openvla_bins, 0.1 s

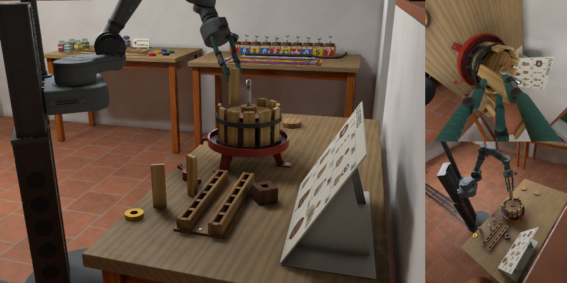R 63 -235 1527, 31 89 -33, 93 -35 -6, 42. Base. Camera 556, -2 -95 -32

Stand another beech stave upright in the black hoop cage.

128 131 128 128 128 128 62 128 128 128
